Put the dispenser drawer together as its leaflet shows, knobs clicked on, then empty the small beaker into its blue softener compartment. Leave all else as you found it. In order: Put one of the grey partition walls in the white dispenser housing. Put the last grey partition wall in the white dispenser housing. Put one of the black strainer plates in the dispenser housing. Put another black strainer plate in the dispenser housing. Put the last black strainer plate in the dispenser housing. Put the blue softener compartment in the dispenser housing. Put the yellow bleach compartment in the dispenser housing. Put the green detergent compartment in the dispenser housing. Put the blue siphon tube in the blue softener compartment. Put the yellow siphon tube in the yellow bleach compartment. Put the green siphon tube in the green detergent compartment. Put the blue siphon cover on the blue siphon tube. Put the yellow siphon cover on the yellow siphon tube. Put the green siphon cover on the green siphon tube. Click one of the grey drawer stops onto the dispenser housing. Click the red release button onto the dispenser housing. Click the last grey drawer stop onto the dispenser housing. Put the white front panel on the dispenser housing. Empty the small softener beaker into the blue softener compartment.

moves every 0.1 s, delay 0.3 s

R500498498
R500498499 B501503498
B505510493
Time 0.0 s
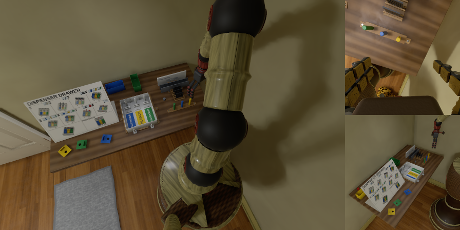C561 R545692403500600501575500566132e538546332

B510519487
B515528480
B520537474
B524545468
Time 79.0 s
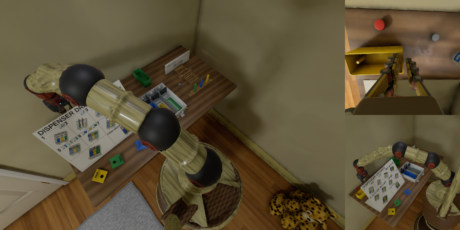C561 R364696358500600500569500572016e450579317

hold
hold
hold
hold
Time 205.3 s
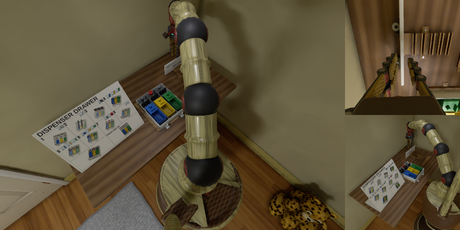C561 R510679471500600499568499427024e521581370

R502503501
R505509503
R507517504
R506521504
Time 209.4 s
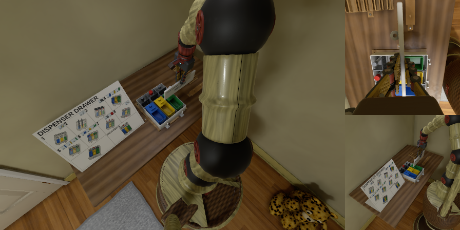C561 R516665396493599510567512426009e528535309

R502517439
R502515444501500501500
R502512455
R502509466500500501500
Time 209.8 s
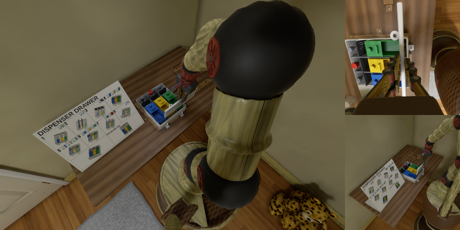C561 R517673370490599512566515426009e530532289

R502508479
R502508489
R501504496
hold
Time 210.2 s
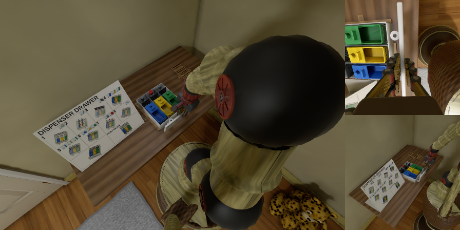C561 R518678353489599513566517427009e531532276

R501498499
hold
hold
hold
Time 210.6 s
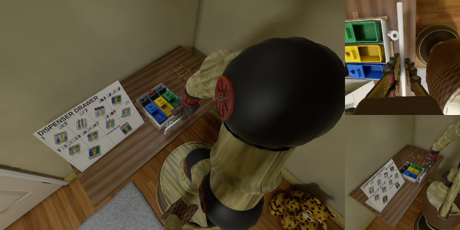C561 R518680351489599512566516427009e531533275

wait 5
R501499501
R502500501
hold
hold
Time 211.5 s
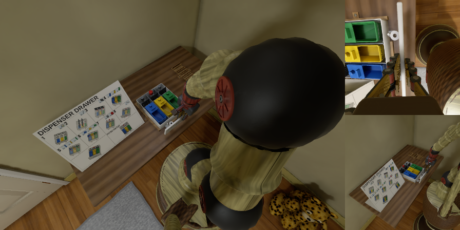C561 R518680351489599513566517427009e531533275

Re500494504
Re500496505
hold
R500499500
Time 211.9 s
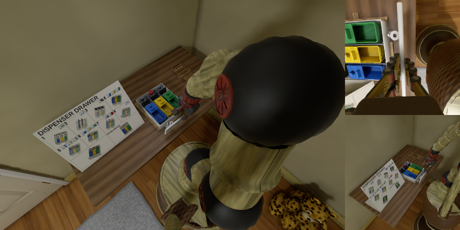C561 R518681351489599513566517427009e531533276

R497500503500499501500
R494501506
R492502508501500501500
R493502509
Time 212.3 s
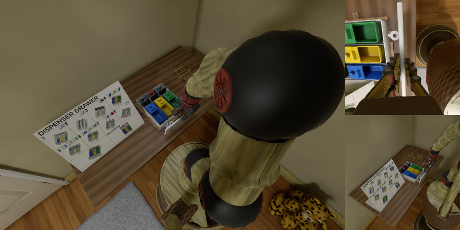C561 R518681352489599513566517427009e531532277

R496502506
R498502502500500501500
R500502499
R501501499
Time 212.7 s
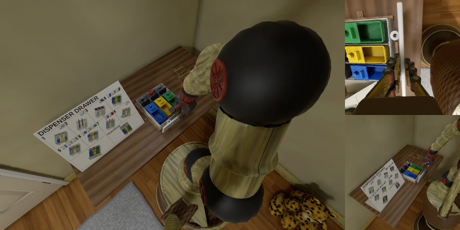C561 R515683355488598513566518427009e531533282

R500501500
R499500501
R499500501
R499500501
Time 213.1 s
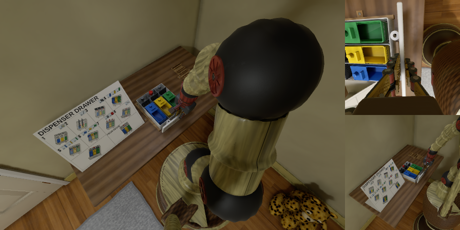C561 R514684355487598513566518427009e530533284

hold
R500499501499500500500
R499499502497500498500
R498499502495500495500
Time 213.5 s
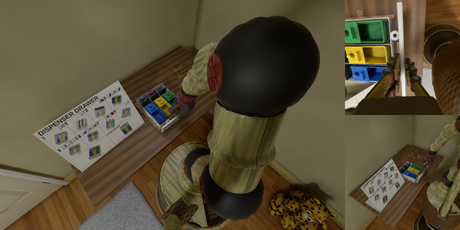C561 R514685356488598513566518427009e530533285

R499499501
R500498500
hold
hold
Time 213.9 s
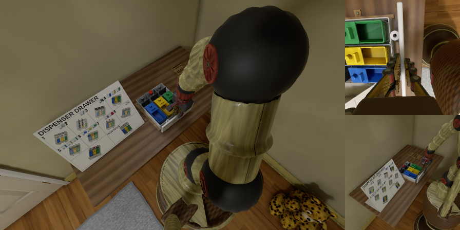C561 R513685357492599508567511426009e529533289

hold
hold
R499500501497500498500
R498502503495500495500
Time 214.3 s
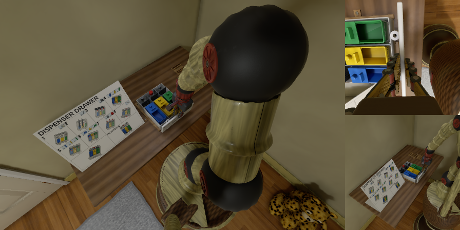C561 R513685357492599508567512426009e529533289

R498504503495500495500
R499506502496500496500
R500508500
R500509499
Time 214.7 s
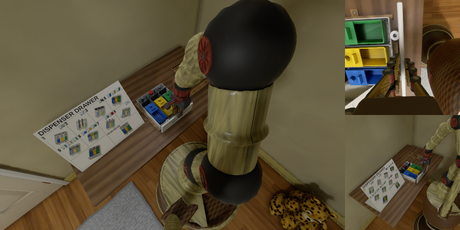C561 R512686358497600503567505426009e528533294

R501509499
R501507500
R501505499
hold
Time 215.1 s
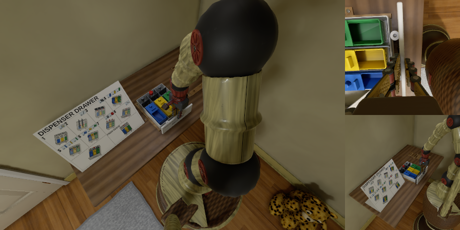C561 R512690358499600501567501426009e526535299

R501500499
hold
hold
hold
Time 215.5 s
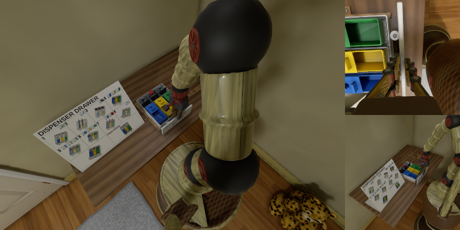C561 R512692358499600501567501426009e526536302

R500499499500500500513
hold
R501499500
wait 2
R500497499
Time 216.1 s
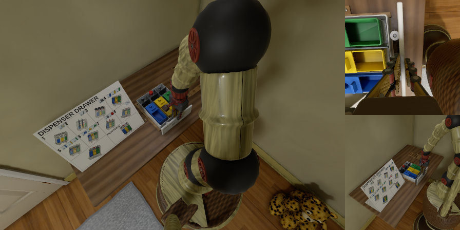C561 R512693358499600501567501426009e526536302

R500490499
R500483499500500500540
R499478502499500501540
R495478505498500501540
